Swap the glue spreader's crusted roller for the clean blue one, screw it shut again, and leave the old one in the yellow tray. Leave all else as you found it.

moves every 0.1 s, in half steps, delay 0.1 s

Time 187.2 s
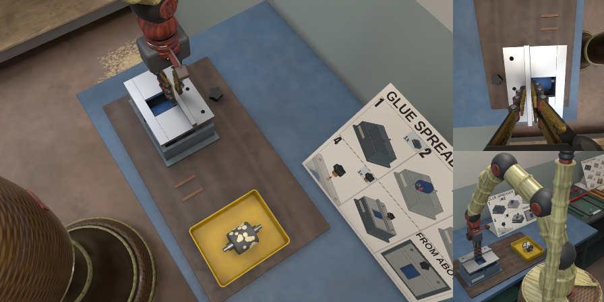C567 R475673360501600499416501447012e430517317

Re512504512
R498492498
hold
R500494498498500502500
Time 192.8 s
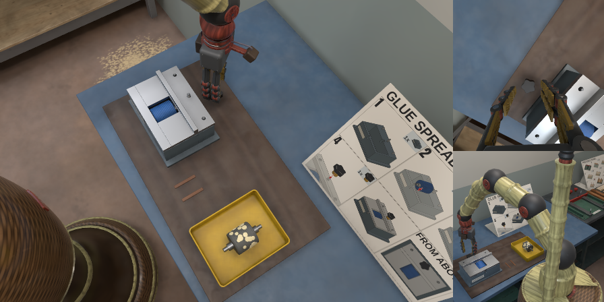C567 R500689375500600500466500406060e447541327

R498530498
R496538499
R498528500
R498514498
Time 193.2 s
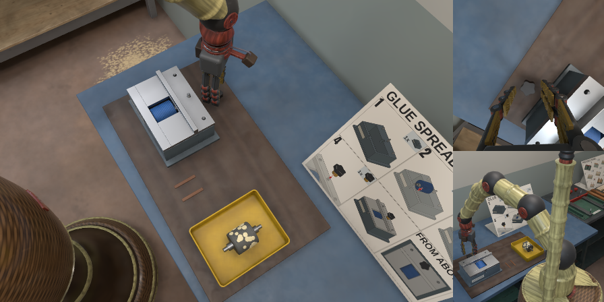C567 R500694375499600500467499406060e448545328

hold
hold
R500496498500500498465
hold
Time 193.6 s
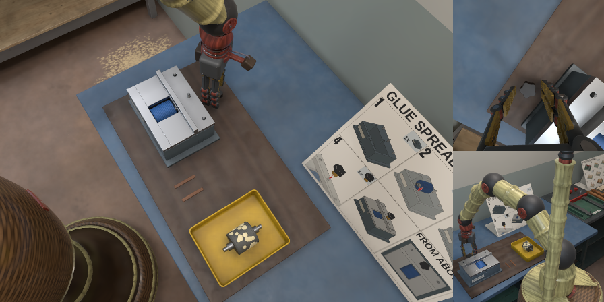C567 R499696375500600500467500406060e448546329

hold
hold
hold
hold
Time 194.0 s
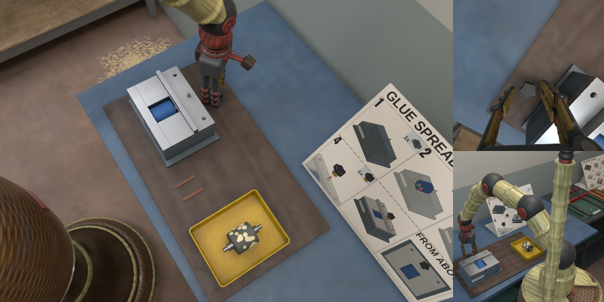C567 R500697375500600500467500406060e448546329

hold
hold
hold
hold
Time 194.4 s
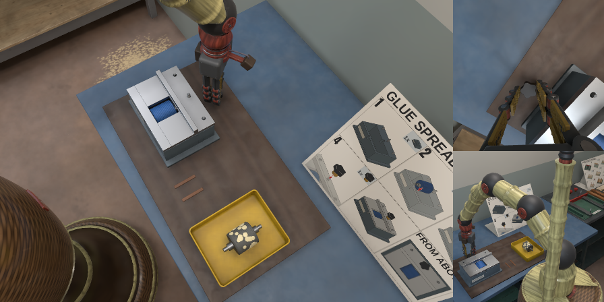C567 R500696375500600500467500406038e448546329

hold
hold
hold
hold
